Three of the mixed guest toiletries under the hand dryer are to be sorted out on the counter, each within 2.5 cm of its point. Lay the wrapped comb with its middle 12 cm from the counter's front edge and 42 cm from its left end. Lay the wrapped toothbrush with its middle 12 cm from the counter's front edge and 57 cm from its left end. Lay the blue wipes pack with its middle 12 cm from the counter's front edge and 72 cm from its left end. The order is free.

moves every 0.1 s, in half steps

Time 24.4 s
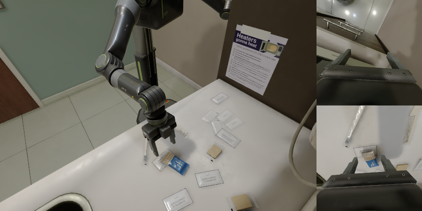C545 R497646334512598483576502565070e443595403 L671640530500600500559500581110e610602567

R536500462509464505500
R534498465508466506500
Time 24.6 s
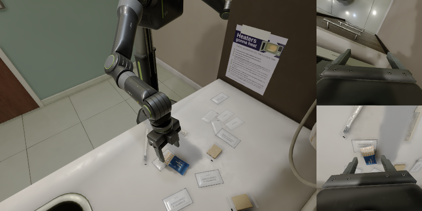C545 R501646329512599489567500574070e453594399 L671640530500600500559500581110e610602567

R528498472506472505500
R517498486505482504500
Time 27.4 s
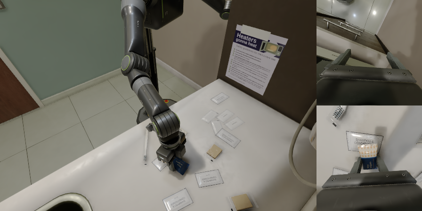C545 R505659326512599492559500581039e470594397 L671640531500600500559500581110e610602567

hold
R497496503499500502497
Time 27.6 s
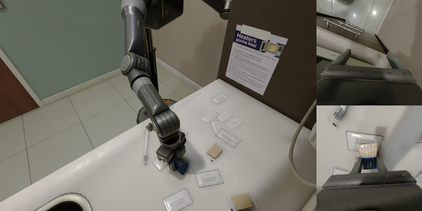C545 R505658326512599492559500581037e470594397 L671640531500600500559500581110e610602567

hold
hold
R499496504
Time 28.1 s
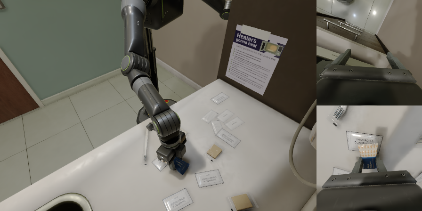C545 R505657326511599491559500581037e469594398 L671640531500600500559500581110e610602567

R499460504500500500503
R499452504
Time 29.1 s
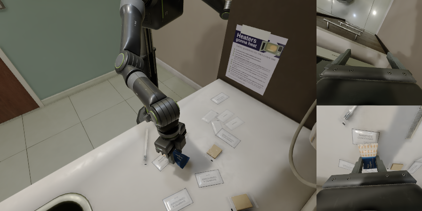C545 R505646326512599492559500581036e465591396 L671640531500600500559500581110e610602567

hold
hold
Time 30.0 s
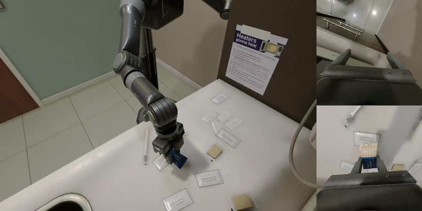C545 R501646326511599491560500580039e463591396 L671640530500600500559500581110e610602567

R410498506499514502500
R395498505500516500500
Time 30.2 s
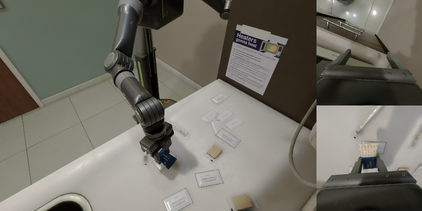C545 R491646326510599491565501576039e454591397 L671640530500600500559500581110e610602567

R391498507500516500500
R393498508500516500500
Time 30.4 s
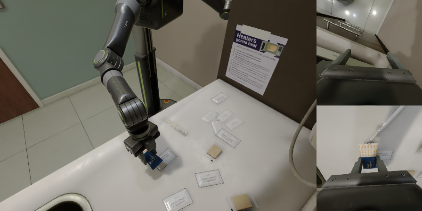C545 R478646327510599490569500572039e445589399 L671640531500600500559500581110e610602567

R394498506500518500500
R392500505500518500500
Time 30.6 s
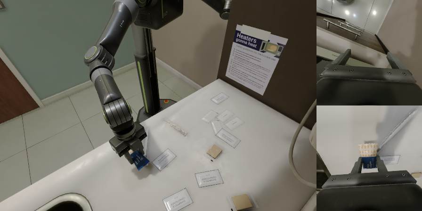C545 R467646327509599489574500567039e436586400 L671640531500600500559500581110e610602567

R391508507500516500500
R398518507500516500500
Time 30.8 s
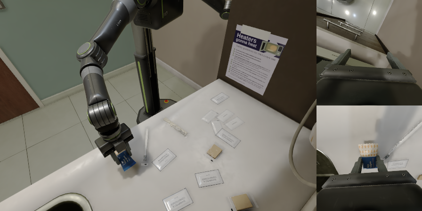C545 R455648327509599489578500562039e429583402 L671640531500600500559500581110e610602567

R424536505500514500500
R452550505500510500500
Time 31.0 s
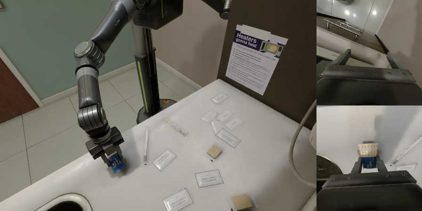C545 R447653327508599489581500558039e427583404 L671640531500600500559500581110e610602567

R478546505500506500500
R495532503499502502530
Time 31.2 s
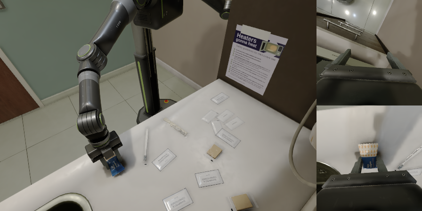C545 R446658327508599489582500557039e428585404 L671640530500600500559500581110e610602567

R499514504
hold
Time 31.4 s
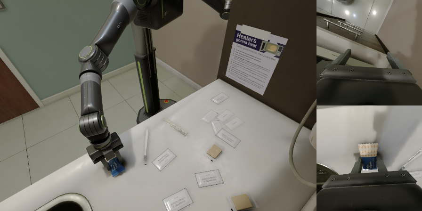C545 R446659327508599488582500557043e429587404 L671640530500600500559500581110e610602567

R497496503
hold
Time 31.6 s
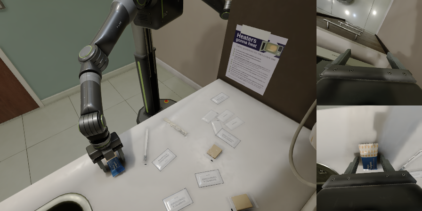C545 R446659327508599488582500557069e429587404 L671640531500600500559500581110e610602567

hold
hold
hold
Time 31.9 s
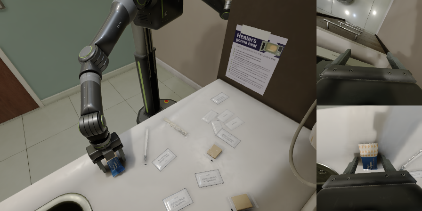C545 R446659327508599488582500557069e429587404 L671640530500600500559500581110e610602567

hold
hold
R499476504
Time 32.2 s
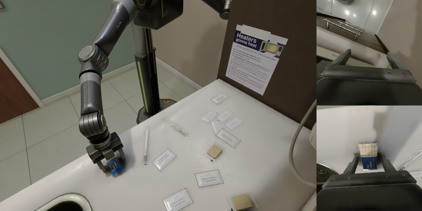C545 R446659327508599488582500557069e429587404 L671640530500600500559500581110e610602567

R498450506500500500540
R494428511
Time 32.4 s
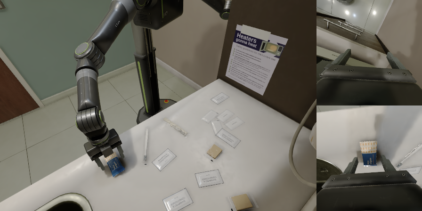C545 R446652328507599488582501557069e426584404 L671640530500600500559500581110e610602567

R488416518
R482414529498500499500
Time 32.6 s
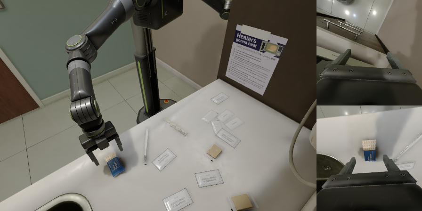C545 R444643329507599488582501557091e420576405 L671640530500600500559500581110e610602567

R478422536
R479440535
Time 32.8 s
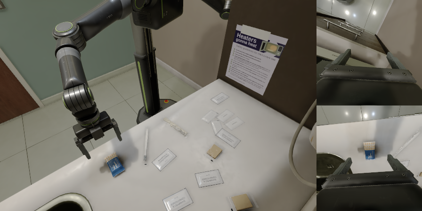C545 R442635333508599487582501557109e414565407 L671640531500600500559500581110e610602567

R484458526
R493478515
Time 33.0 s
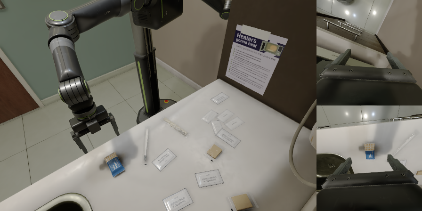C545 R440632335508599487582501557109e411556408 L671640531500600500559500581110e610602567

hold
hold
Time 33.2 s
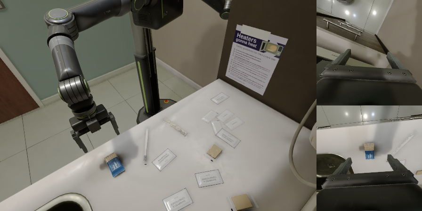C545 R441632335508599488582501557109e411555408 L671640531500600500559500581110e610602567

hold
hold
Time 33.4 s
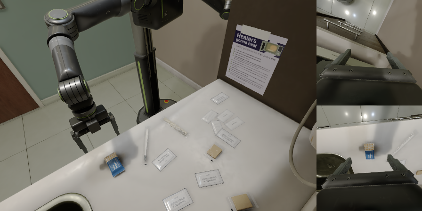C545 R440632335508599488582500557109e411555408 L671640530500600500559500581110e610602567

hold
R496494507
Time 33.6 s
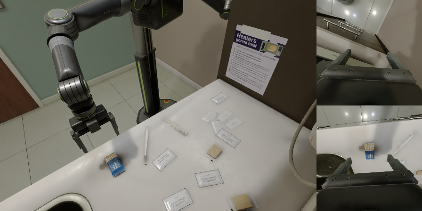C545 R440632335508599488582500557109e411555408 L671640531500600500559500581110e610602567

hold
R498496506
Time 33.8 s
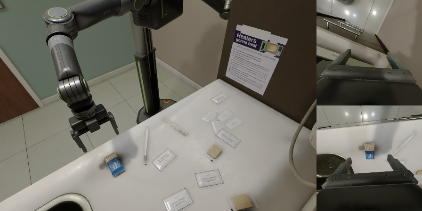C545 R440631336508599488582500557109e411553408 L671640531500600500559500581110e610602567

hold
hold
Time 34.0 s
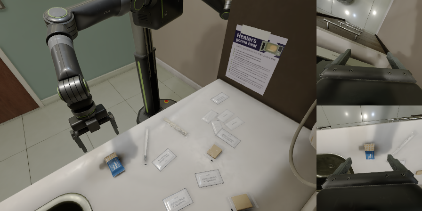C545 R440631336508599488582500557109e411553408 L671640531500600500559500581110e610602567

hold
hold
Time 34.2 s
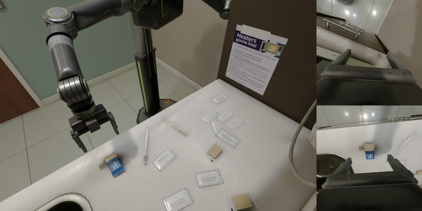C545 R440631336508599488582500557109e411553408 L671640530500600500559500581110e610602567

hold
hold
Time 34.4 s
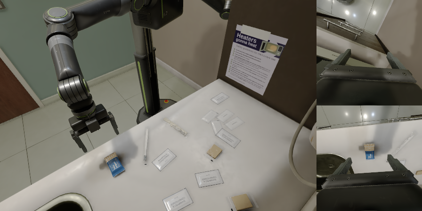C545 R440631336508599488582500557109e411553408 L671640530500600500559500581110e610602567

done
